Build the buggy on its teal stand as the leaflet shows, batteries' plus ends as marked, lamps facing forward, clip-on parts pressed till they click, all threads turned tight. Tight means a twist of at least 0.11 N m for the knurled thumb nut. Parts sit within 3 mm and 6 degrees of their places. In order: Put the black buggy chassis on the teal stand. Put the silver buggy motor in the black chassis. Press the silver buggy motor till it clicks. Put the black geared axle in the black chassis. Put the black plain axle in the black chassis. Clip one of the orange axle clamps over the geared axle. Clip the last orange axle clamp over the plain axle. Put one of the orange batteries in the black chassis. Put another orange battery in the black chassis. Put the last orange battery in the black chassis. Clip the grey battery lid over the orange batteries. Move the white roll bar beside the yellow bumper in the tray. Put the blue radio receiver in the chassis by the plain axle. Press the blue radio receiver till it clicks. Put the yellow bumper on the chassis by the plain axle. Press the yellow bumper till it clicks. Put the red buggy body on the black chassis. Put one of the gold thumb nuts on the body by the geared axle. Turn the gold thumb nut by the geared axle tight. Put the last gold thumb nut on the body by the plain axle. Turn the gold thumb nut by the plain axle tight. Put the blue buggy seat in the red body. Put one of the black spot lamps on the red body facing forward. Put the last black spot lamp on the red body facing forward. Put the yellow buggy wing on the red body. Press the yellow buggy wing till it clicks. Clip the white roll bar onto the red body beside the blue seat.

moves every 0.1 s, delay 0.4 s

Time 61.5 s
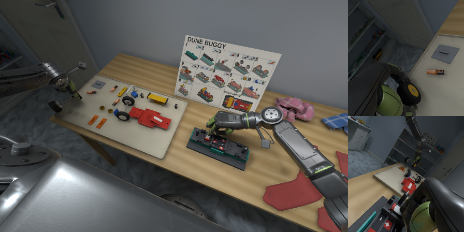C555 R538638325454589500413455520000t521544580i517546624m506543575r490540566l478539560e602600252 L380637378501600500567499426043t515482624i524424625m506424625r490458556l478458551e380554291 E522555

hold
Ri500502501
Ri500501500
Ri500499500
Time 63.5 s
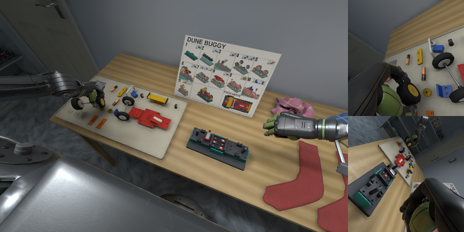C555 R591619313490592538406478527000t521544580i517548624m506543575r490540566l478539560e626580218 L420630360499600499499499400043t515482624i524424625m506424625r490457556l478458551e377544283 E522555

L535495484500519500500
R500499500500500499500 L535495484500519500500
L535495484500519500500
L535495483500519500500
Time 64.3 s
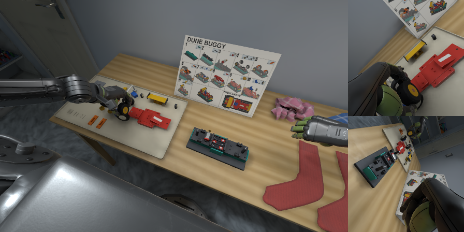C555 R606616310501589546406485531000t521544580i517548624m506543575r490540566l478539560e628574209 L450626346497600501445499416043t515482624i524424625m506424625r490457556l478458551e378548287 E522555

L535495484500519500500
L535495483500519500500
L535495483501519500500
L535496483501518500500e516520520
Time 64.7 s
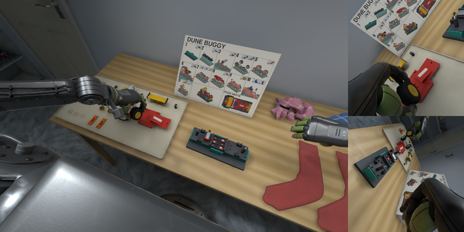C555 R606616310501589546406485531000t521544580i517548624m506543575r490540566l478539560e628574209 L465625339497600502424500435043t515482624i524424625m506424625r490457556l478458551e380555292 E522555

L535496483500518500500e519521521
L535496484500519499500e522521521
L535496484501519499500
L534496483501519500500
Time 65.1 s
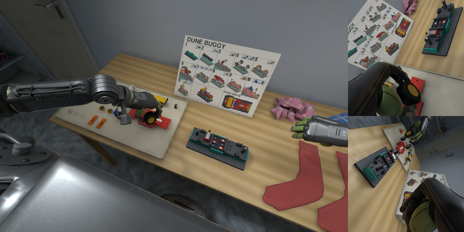C555 R606616310501589546406485531000t521544580i517548624m506543575r490540566l478539560e628574209 L480623332498600504409500458043t515482624i524424625m506424625r490457556l478458551e386565299 E522555

L534496483501518500500t502487498i499506499
L535497484501518499500
L535497483500519499500
L534498483500519500500
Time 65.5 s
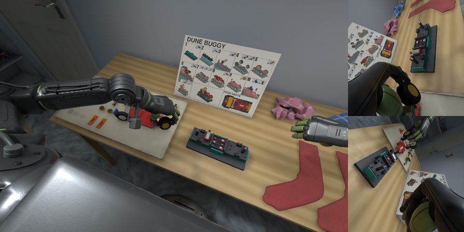C555 R606616310501589546406485531000t521544580i517548624m506543575r490540566l478539560e628574209 L495621325499600505401500486043t515482624i524424625m506424625r490457556l478458551e397574309 E522555

L534498484501518500500
L533500484501518499500
L529502486501516499500
L520508490500512499500
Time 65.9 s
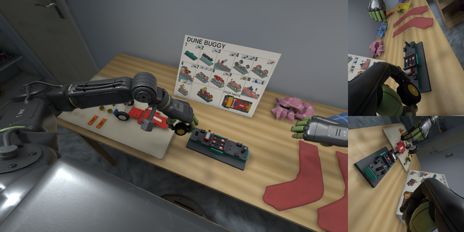C555 R606616310501589546406485531000t521544580i517548624m506543575r490540566l478539560e628574209 L511621318501600506401501514043t516482624i523424625m506424625r490457556l478458551e411581317 E522555

L511510494500507499500
L503506497500503500500t500486498
L499501499
hold
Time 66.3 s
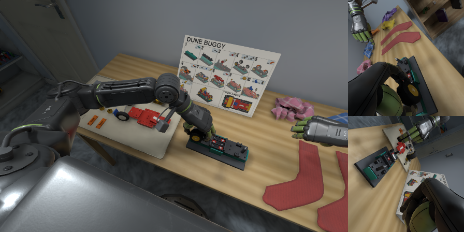C555 R606616310501589546406485531000t521544580i517548624m506543575r490540566l478539560e628574209 L523622313503600506407501536043t516482624i523423625m506424625r490457556l478458551e425585322 E522555

hold
hold
hold
R497498499 L498499500
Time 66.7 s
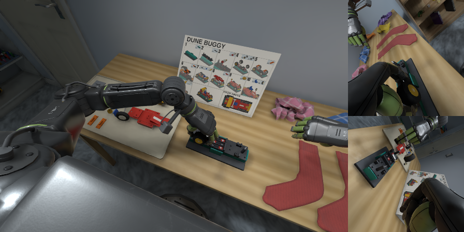C555 R606616310501589546406485531000t521544580i517548624m506543575r490540566l478539560e628574209 L524624312503600506408501539043t515482624i523424625m506424625r490457556l478458551e426586322 E522555

L497499500
hold
R498499500
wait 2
L500498501501502500500
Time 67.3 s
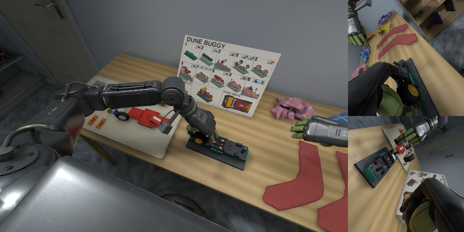C555 R606616310501589546406485531000t521544580i517548624m506543575r490540566l478539560e628574209 L524624312503600506408501539043t515482624i523424625m506424625r490457556l478458551e426586322 E522555

L501497503502504499500t499487498i499506500
L501502503502504499500
L500511501
L499517499500501500500
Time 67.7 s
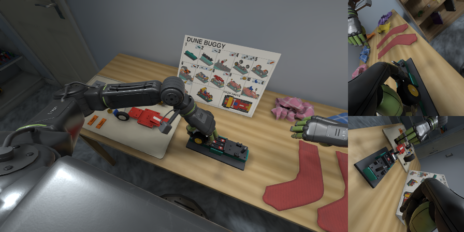C555 R605616310501589546406485531000t521544580i517548624m506543575r490540566l478539560e628574209 L524624312503600506408501539043t515482624i523424625m506424625r490457556l478458551e426586322 E522555

L499518499
L499518499
L499517499
L499513500
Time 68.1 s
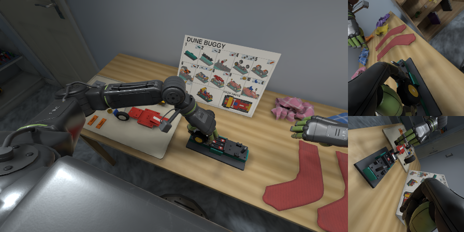C555 R605616310501589546406485531000t521544580i517548624m506543575r490540566l478539560e628574209 L525628314504600508410500543043t514482624i523424625m506424625r490457556l478458551e427588322 E522555

L498508499
L498504498
L498504498
hold
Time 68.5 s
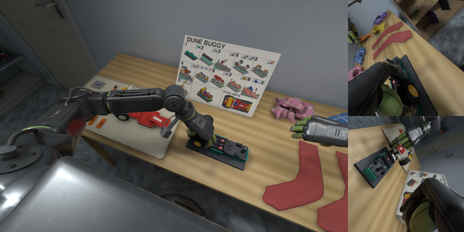C555 R605616310501589546406485531000t521544580i517548624m506543575r490540566l478539560e628574209 L525635313504600508410500543043t514482624i523424625m506424625r490457556l478458551e426591320 E522555

L498501499t502486498
hold
hold
hold
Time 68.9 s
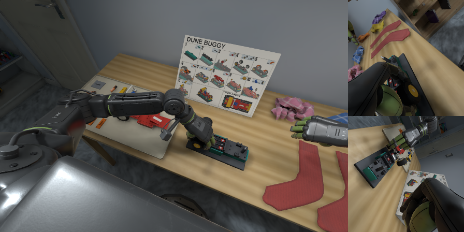C555 R605616310501589546406485531000t521544580i517548624m506543575r490540566l478539560e628574209 L524638313504600508410501543043t514482624i523424625m506424625r490457556l478458551e426591319 E522555

L500499499499499500500
L500500498498498501500
L499502498
L499503499
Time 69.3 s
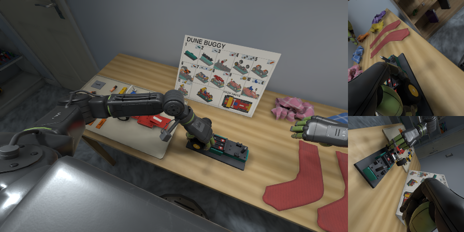C555 R605616310501589546406485531000t521544580i517548624m506543575r490540566l478539560e628574209 L524638313504600508410501543043t515482624i523424626m506424625r490457556l478458551e426592319 E522555

L499503500
L499503500
L499503499
L499502499
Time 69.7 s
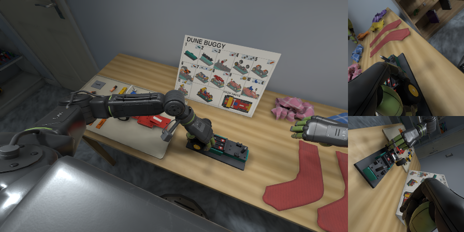C555 R605616310501589546406485531000t521544580i517548624m506543575r490540566l478539560e628574209 L524639312503600506409500542043t515482624i523424626m506424625r490457556l478458551e427592319 E522555

hold
hold
Lt500486497
hold
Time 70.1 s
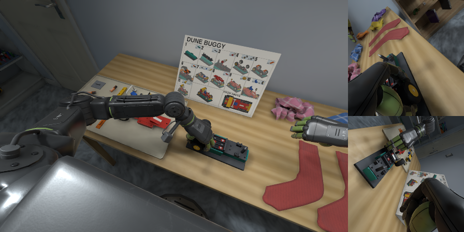C555 R605616310501589546406485531000t521544580i517548624m506543575r490540566l478539560e628574209 L525641312503600506409500542043t515482624i523424626m506424625r490457556l478458551e427593318 E522555

Lt500490498i500504499m500506498
Lt500497500i500501500m500502500
Lt500501500i500499500m500499500
Lt500503500i500497500m500497500
Lt500504500i500495500m500495500
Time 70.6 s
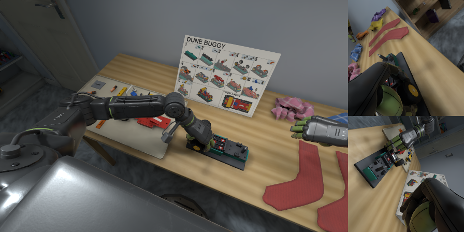C555 R605616310501589546406485531000t521544580i517548624m506543575r490540566l478539560e628574209 L525641312503600506409500542043t515482624i523424625m506424625r490457556l478458551e427593318 E522555

Lt500513500i500486500m500486500r500500503l500501504
Lt500514500i500490500m500489500r500501504l500501503
Lt500509500m500493500r500502507l501502506
Lt500502500r500501504l500500503
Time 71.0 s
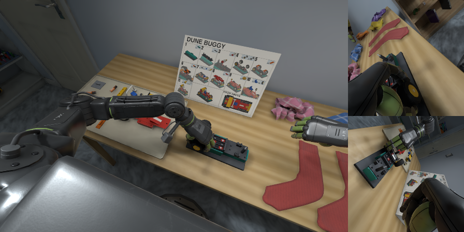C555 R605616310501589546406485531000t521544580i517548624m506543575r490540566l478539560e628574209 L525641312503600506409500542052t515486624i523419626m506419625r490457556l478458551e427593318 E522555

Lm500501500r500499504l500500503
Lr500500502l500500502
Lr500500502
hold
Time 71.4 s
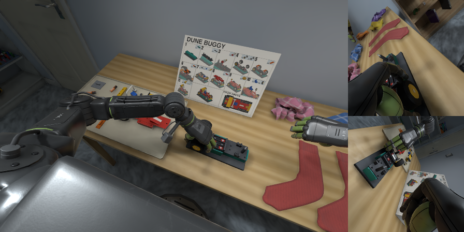C555 R605616310501589546406485531000t521544580i517548624m506543575r490540566l478539560e628574209 L525641312503600506409500542072t515497624i523410625m506410625r490459562l478460556e427593318 E522555

Lr500501501l501500501
Lr500501501
L499498500
Lr500500501l500501501
hold
L499498499
L499494499
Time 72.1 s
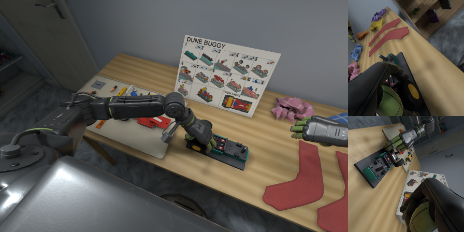C555 R605616310501589546406485531000t521544580i517548624m506543575r490540566l478539560e628574209 L525641312503600506409500542071t515496624i523410625m506411625r490460565l479460559e427593318 E522555

L499490499
L498484500
L498481500e500489507
L499486499e501492505
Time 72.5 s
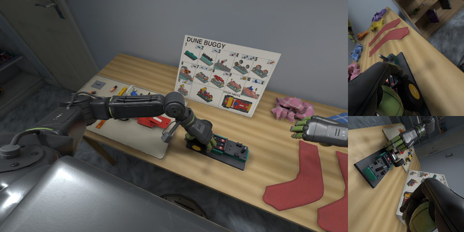C555 R605616310501589546406485531000t521544580i517548624m506543575r490540566l478539560e628574209 L525639312503600506409500542071t515496624i523410625m506411625r490460566l479461560e427592319 E522555

hold
hold
L499500500
L498498500t500502500i500497500m500497500
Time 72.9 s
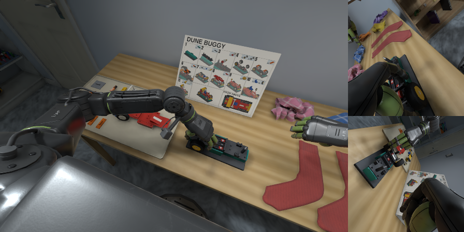C555 R605616310501589546406485531000t521544580i517548624m506543575r490540566l478539560e628574209 L524633313503600506409500542071t515496624i523410625m506411625r490460566l479461560e426589321 E522555

L492489503499499499500
L483480507498498498500
L470480513498496497500
L458486519498495497500
L452492521497495496500
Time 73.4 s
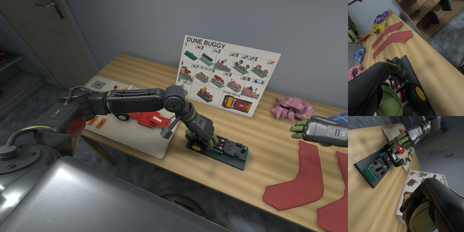C555 R605616310501589546406485531000t521544580i517548624m506543575r490540566l478539560e628574209 L524633313503600506409501542073t515497624i523409626m506410625r490460566l479461560e425589321 E522555

L451496522497495496500
L452498522498495496500
L452500522498495496500
L452502522497495496500
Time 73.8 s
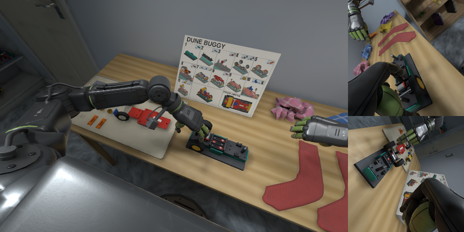C555 R605616310500589546406485531000t521544580i517548624m506543575r490540566l478539560e628574209 L511626319507600503407506536075t515498624i523408625m506408625r490460566l479461560e408581315 E522555

L452502522497495496500
L452503522498495496500
L452504521498495496500
L452505521498495496500
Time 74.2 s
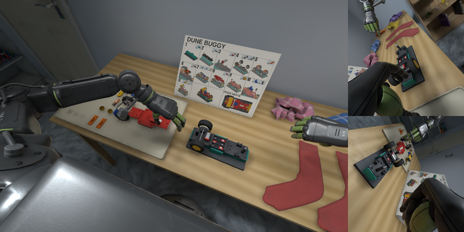C555 R606616310501589546406485531000t521544580i517548624m506543575r490540566l478539560e628574209 L490626329514599500405513528075t515498624i523408625m506408625r490460566l479461560e393573305 E522555

L453505521498495496500
L453505521499496496500
L453506521499496496500
L455506520499495497500
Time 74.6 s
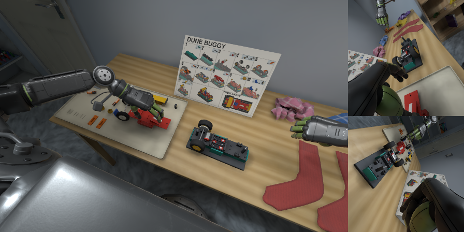C555 R606616310501589546406485531000t521544580i517548624m506543575r490540566l478539560e628574209 L468628340521598497404521519075t515498624i523408625m506408625r490460566l479461560e385565297 E522555

L460507517498495497500
L471510513499497498500
L482512508500498499500e504507505
L492507503500499500500e502502503
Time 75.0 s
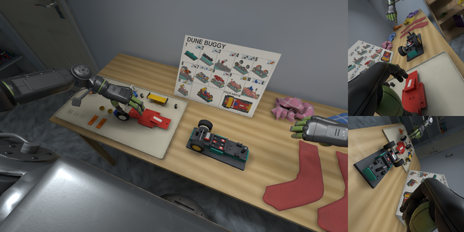C555 R606616310501589546406485531000t521544580i517548624m506543575r490540566l478539560e628574209 L450630348527596497405527513075t515498624i523408625m506408625r490460566l479461560e383563294 E522555

L498501500500500500500
hold
hold
hold
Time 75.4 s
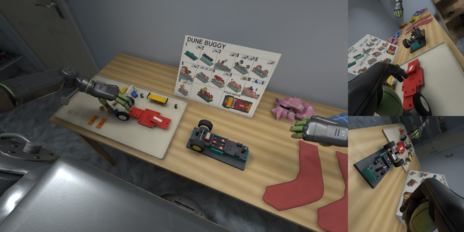C555 R606616310501589546406485531000t521544580i517548624m506543575r490540566l478539560e628574209 L439635353530595497405530508075t515498624i523408625m506408625r490460566l479461560e384565295 E522555

L500499499
L501499499
hold
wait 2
L501507498
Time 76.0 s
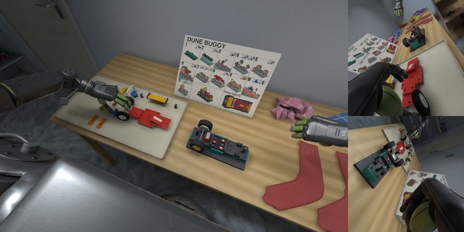C555 R606616310501589546406485531000t521544580i517548624m506543575r490540566l478539560e628574209 L439635353530595497405530508075t515498624i523408625m506408625r490460566l479461560e384565295 E522555

L502515497
L502519497
L500517498500499500500
L500514498
L500510499
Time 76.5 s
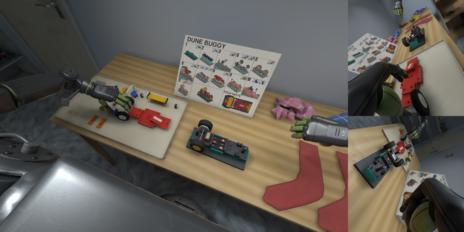C555 R606616310501589546406485531000t521544580i517548624m506543575r490540566l478539560e628574209 L440638353530595497405530508075t515498624i523408625m506408625r490460566l479461560e385567296 E522555

L500508499
L500507499
hold
hold
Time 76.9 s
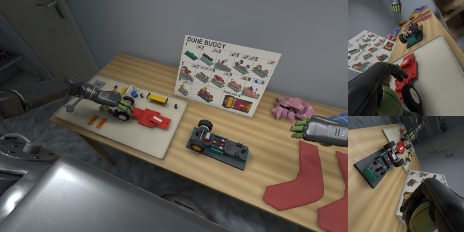C555 R606616310501589546406485531000t521544580i517548624m506543575r490540566l478539560e628574209 L440645353530595497405530507075t515498624i523408625m506408625r490460566l479461560e386570296 E522555

Lt500495500i500504500m500505500
hold
Li500504500m500505500
Lt500496500i500504500m500505500
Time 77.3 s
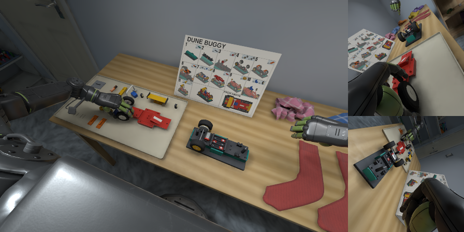C555 R606616310501589546406485531000t521544580i517548624m506543575r490540566l478539560e628574209 L440647353530595497405530507074t515497624i523408625m506409625r490460566l479461560e387572297 E522555

Lt500496500i500504500m500505500
Lt500496500i500505500m500505500
Lt500496500i500505500m500505500
Lt500501500i500505500m500500499
Li500505500
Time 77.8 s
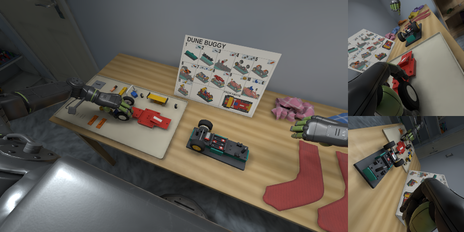C555 R606616310501589546406485531000t521544580i517548624m506543575r490540566l478539560e628574209 L440647353530595497405530507064t515493624i523413625m506415625r490460566l479461560e386572297 E522555

Lt501496500i500501500m500502500
Lt501488500i500502500m500506500r500500498l500499498
Lt501481498i500505499m500508499r500500497l501500497
Li500507499l501499497
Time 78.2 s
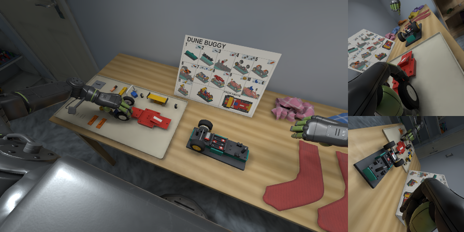C555 R606616310501589546406485531000t521544580i517548624m506543575r490540566l478539560e628574209 L440647353530595497405530507059t515492624i523418626m506417625r490460566l479461560e386572297 E522555

L500496499t501483498i499509499m500509498r500500497l501499497
L500493499m500510498r500500497
L500488499l500500498
L500483499r500500497l500500498
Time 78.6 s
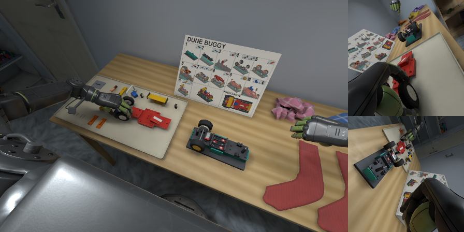C555 R606616310501589546406485531000t521544580i517548624m506543575r490540566l478539560e628574209 L440647353530595497405530507055t515488624i524418625m506418625r490460563l479461557e387572297 E522555

L501478499
L501477499m500507499r500499497l500499498
L500484499
L500493499t500484498i500509500m500509499r500499498l500499498
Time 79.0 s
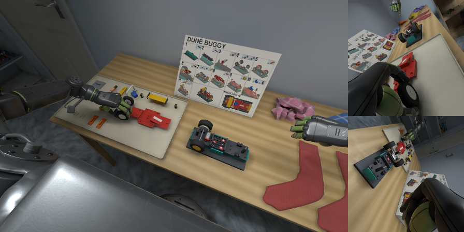C555 R606616310501589546406485531000t521544580i517548624m506543575r490540566l478539560e628574209 L440643353530595497405530507051t515487624i523421625m506421625r490460561l479460555e385569296 E522555

hold
hold
L513496494501501500500t500484498i500508499m499509498r499499499
L527492487501503501500
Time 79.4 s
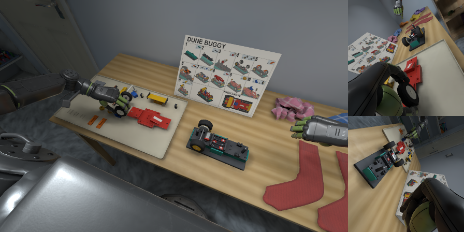C555 R606616310501589546406485531000t521544580i517548624m506543575r490540566l478539560e628574209 L440636353530595497405530507048t516485624i523422625m507422625r490459558l478459552e384565295 E522555

L539490481501504503500
L546489479501504503500
L549490477501503503500
L549491477501504503500e506504508
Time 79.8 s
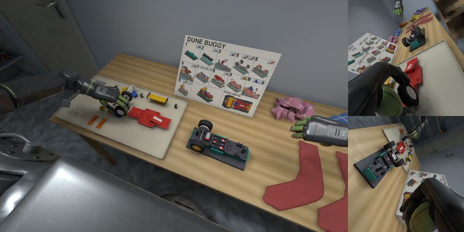C555 R606616310501589546406485531000t521544580i517548624m506543575r490540566l478539560e628574209 L444635351530595497405530509046t515484624i524424626m506424625r490458557l478459551e384565295 E522555

L550491477502504503500
L549490477502504503500
L549491477501504503500
L549491477501504502500
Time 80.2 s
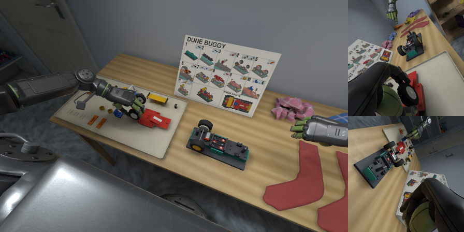C555 R606616310501589546406485531000t521544580i517548624m506543575r490540566l478539560e628574209 L463632342525597497404525514045t514484624i524424626m506424625r490458556l478459551e385565297 E522555

L549492477502504502500
L549492477502503503500
L549492477501503503500e533515526
L549492477501504503500e538516526
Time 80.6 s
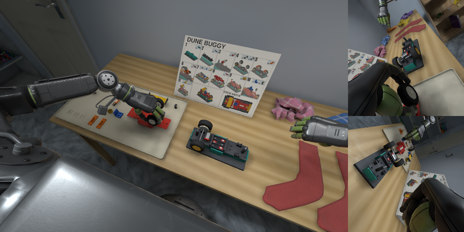C555 R606616310501589546406485531000t521544580i517548624m506543575r490540566l478539560e628574209 L484628333519598497404520521044t514484624i524424625m506424625r490458556l478459551e391572303 E522555

L549492477502504503500e543516525
L549493477502504502500
L548493477502504502500
L548494477502504503500
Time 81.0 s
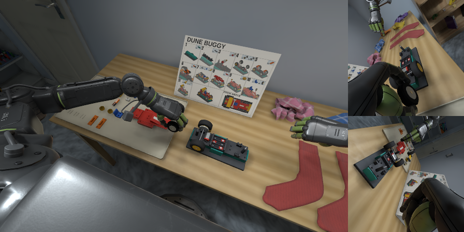C555 R606616310501589546406485531000t521544580i517548624m506543575r490540566l478539560e628574209 L508625322514599499405514528044t514483624i524424625m506424625r490458556l478459551e405580314 E522555

L548494477502504503500
R499499499 L548494477502504502500
L548495477502504502500
L547496477502504502500
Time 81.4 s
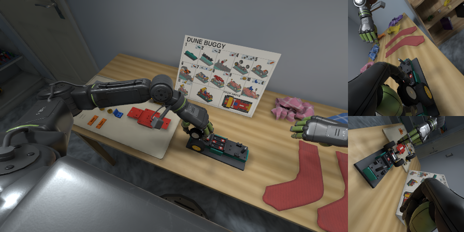C555 R605616310501589546406485531000t521544580i517548624m506543575r490540566l478539560e628574209 L526623313510599500406510533044t514483624i524424625m506424625r490458556l478459551e427586323 E522555

L542498480502503502500t502486498i499506499r500499499
L535501484502502501500
L523507489501502501500
L511510493
